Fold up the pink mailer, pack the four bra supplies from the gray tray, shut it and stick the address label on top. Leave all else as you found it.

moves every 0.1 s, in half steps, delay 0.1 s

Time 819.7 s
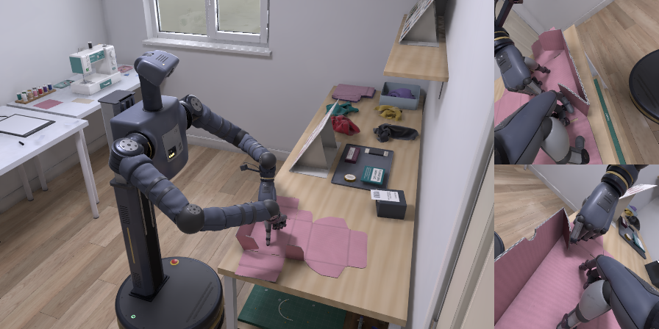C529 R527764582501600500527500596072t515487623i515606623m506544574r490540566l479539560e461696515 L521762620502598521505479598029t516483607i516422607m506456575r490460566l479461560e492718705

L513492575i500501500
L490494574498502502500
Rt498511503 L519504562484506504500
L566512549468508504500
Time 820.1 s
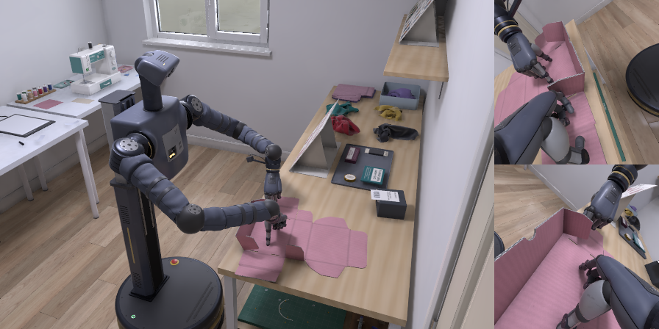C529 R527764582501600500526500596072t515487623i515606624m506544574r490540566l479539560e461697515 L524760638501598519507481598028t516483607i516423607m506456575r490460566l479461560e487711720

L592518546460510505500
L592518544462510504500
Ri500503499 L559512525474506503500
L523506507
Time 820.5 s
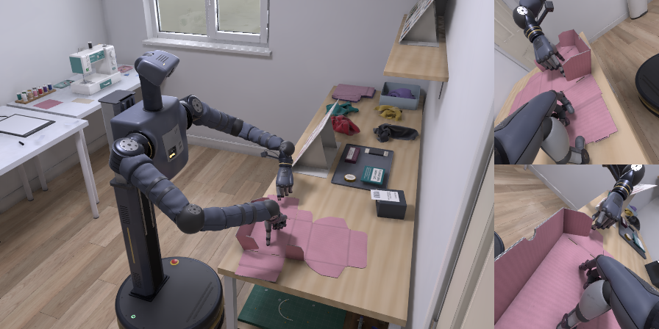C529 R527764582501600500526500596073t515487623i515606624m506544574r490540566l479539560e461696515 L542763647499600491513509599028t516483607i516423607m506456575r490460566l479461560e486712719

hold
hold
Ri500502499
hold
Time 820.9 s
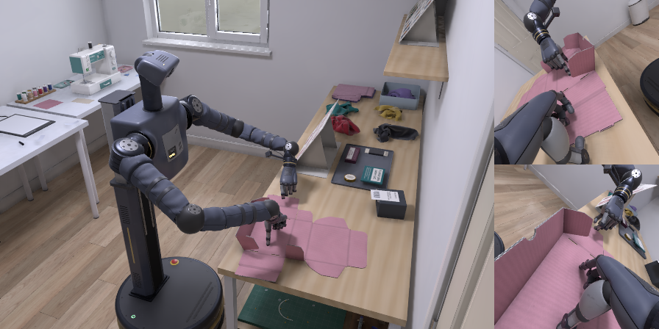C529 R527764582501600500526500596073t515488623i515607623m506544574r490540566l479539560e461696515 L542763647499599489513511599028t516483607i516423607m506456575r490460566l479461560e486712719

L504506500
Ri500501499 L506508499
Ri500501500
hold
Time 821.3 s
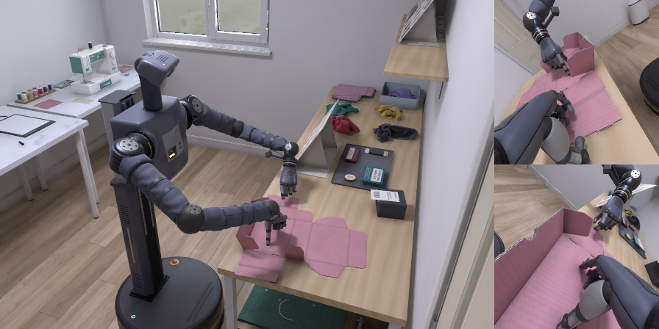C529 R527764582501600500526500596073t515487623i515607623m506544574r490540566l479539560e461696515 L542764647499599490513510599028t516483607i516423607m506456575r490460566l479461560e486712719

Rt498512502i499500500
hold
Ri500499500 L504512500
L504528498
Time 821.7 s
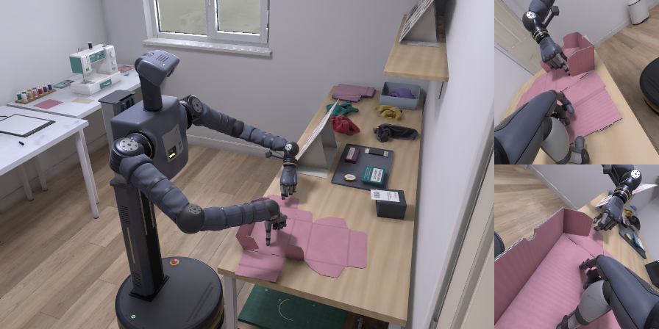C529 R527764582500600500526500596074t515487622i515607623m506544574r490540566l479539560e461696515 L542764647499599490513510599028t516483607i516423607m506456575r490460566l479461560e486712719

L501532490
Ri500498501 L499520472
Rt498512503i499497501 L498500466
L497488472
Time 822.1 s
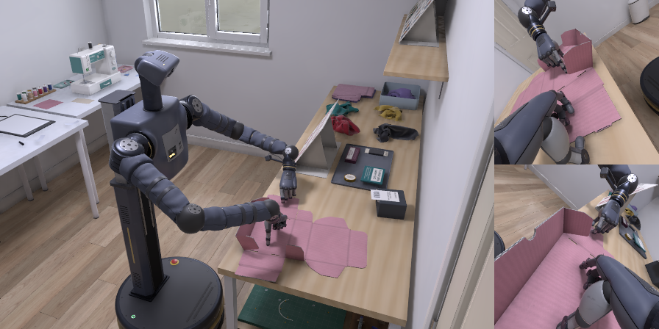C529 R527764582500600499526500596073t515487623i515608623m506544574r490540566l479539560e461696515 L542767644499600491513510599031t516486607i516423607m506456575r490460566l479461560e486714717

Ri500496501 L497474476
R498532496t498514504 L497462474t501494497
Rt498515504 L496458468498502500500t500492496
L494458462t500491495
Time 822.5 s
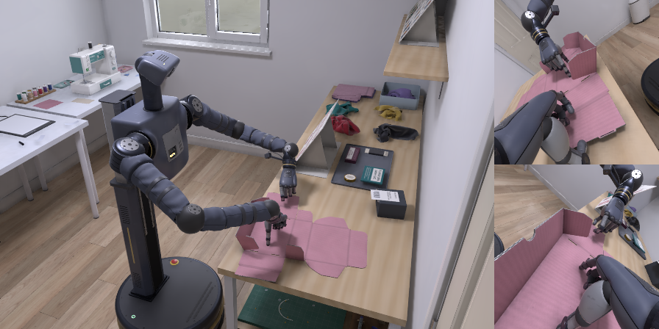C529 R527764582501600501526499597074t515486622i515606623m506544574r490540566l479539560e461697515 L542762643499600491513509599034t516489609i516423607m506456575r490460566l479461560e487713717

Rt498515504i500496501 L491464457t500490495
Rt499516504i501494502 L491474453t500490495
Ri501492503 L504484463498498502500
Ri501490503 L527490491500490496500t499497498
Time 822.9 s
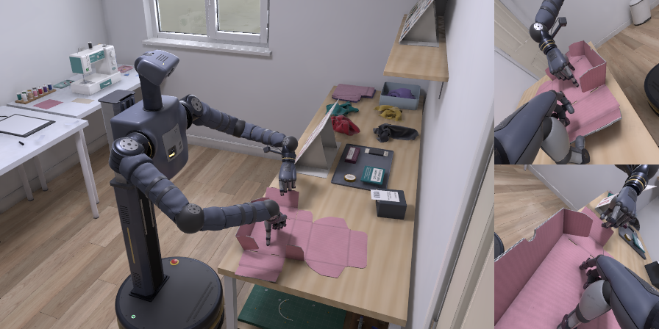C529 R527764582501600500526499596073t514487622i514606623m506544574r490540566l479539560e461697515 L540752637500600490514510599026t517481606i516423607m506456575r490460566l479461560e489711716

R500532496i501488504 L551490502499482490500t499501499
Ri501487504 L561494485500476484500t499505502
Rt499515504i501485504 L564504460500474482500e517504476
R498532496 L567508452500472480500t500505502
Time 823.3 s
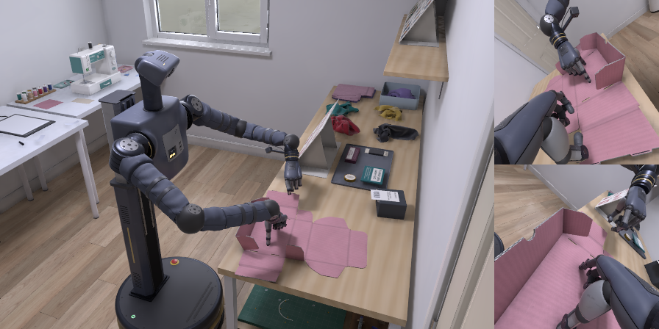C529 R527764582501600500527499596073t515487623i515606624m506544574r490540566l479539560e461697515 L549749634508599491503509600024t516478605i516423607m506456575r490460566l479461560e491711715

Ri500486503 L567512452502472480500
Rt498517504 L565522452502472480500
L554542460500478484500
R497532494 L532572476499488490500
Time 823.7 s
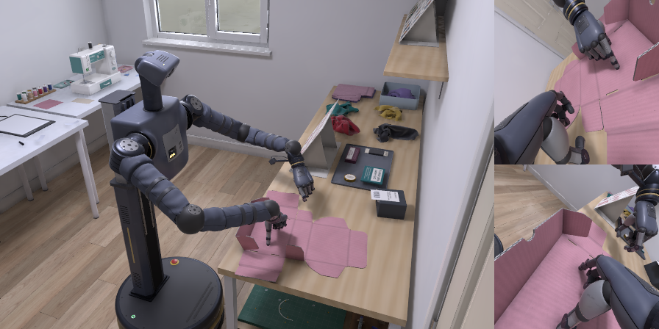C529 R527764582501600501526499596073t515486622i515604624m506544574r490540566l479539560e461697515 L565753623526596495481510598028t516483607i516423607m506456575r490460566l479461560e495715704

L513576490500494496500
L506546497
Rt498518504
hold
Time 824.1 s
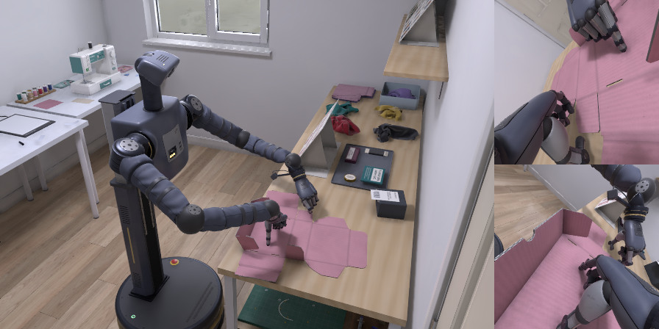C529 R527764582501600501526499596073t515486622i515604624m506544574r490540566l479539560e461697515 L567764621529596496477511597028t516483607i516423607m506456575r490460566l479461560e494718701

Rt499519504
hold
Rt499520504
hold
L504508500
L504522498
Rt499521504 L503534494
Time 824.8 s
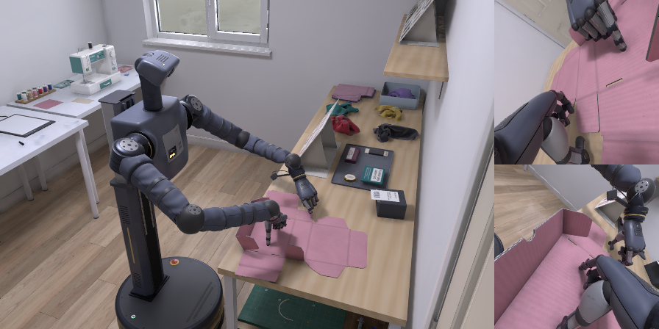C529 R527764582501600501526499596073t515486622i515605624m506544574r490540566l479539560e461697515 L567764621529596496478511597028t516483607i516423607m506456575r490460566l479461560e494718701

Rt499521505 L501526488
L500510482
Rt499520504 L500508478
L500504478
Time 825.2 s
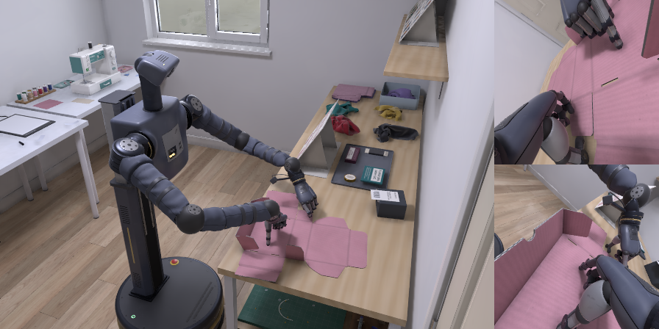C529 R527764582501600501526499596072t515487623i515605624m506544574r490540566l479539560e461697515 L567767619529596497477510597029t515484607i516423607m506456575r490460566l479461560e494720699

L500492478
L500478478t503497499
R497532494i501487503 L499464476
Rt498520504 L497458472t505495497
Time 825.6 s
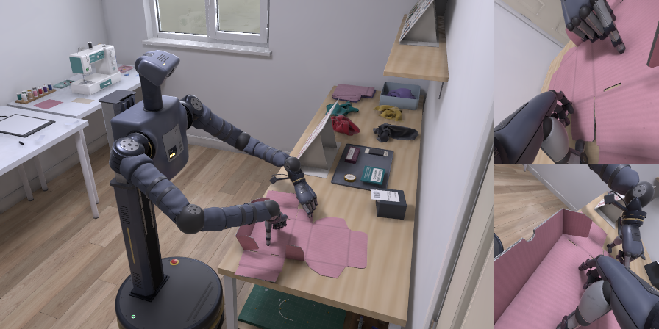C529 R528764582501600501526499596073t515486622i515604624m506544574r490540566l479539560e461697515 L566764617529596497477510597032t513487609i516423607m506456575r490460566l479461560e495719699

Rt498519504 L494458466t505494497
Rt498518504 L494462460t506494496
Rt497517504 L493470456t506494497
Rt498516503 L496478460t505496498
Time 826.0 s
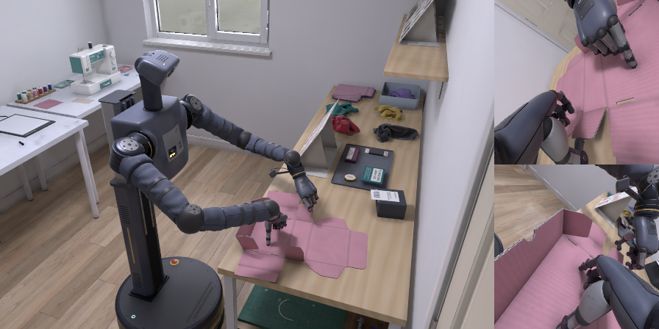C529 R527764582501600501527499596072t515486622i515604624m506544574r490540566l479539560e461697515 L565755613530595497478510597028t515483607i516423607m506456575r490460566l479461560e497718697

R498534496t498515503 L497494476
Lt503501499
Rt498514503 L504506498t501502500
Lt500503500
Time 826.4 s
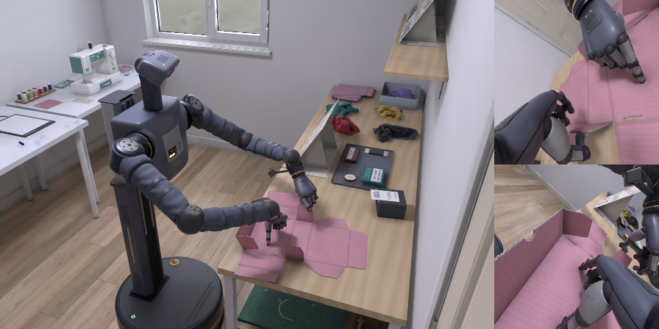C529 R527764582501600501527499596073t515486622i515604624m506544574r490540566l479539560e461697515 L564752608529596497478510597024t519479605i516423607m506456575r490460566l479461560e498717695

Lt499503501
Lt499503501
Lt498503500
Ri502488503 L507504507t498502500
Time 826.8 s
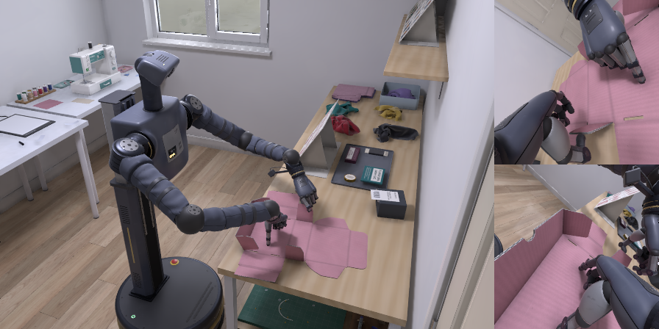C529 R528764582501600501527498596073t515486622i515604624m506544574r490540566l479539560e461697515 L564752608529596496478510597027t518482606i516423607m506456575r490460566l479461560e498717695

Rt497514503 L514508533t498502500
L518522554
L518552556t499501500
Rt497513503 L515576543t500499500
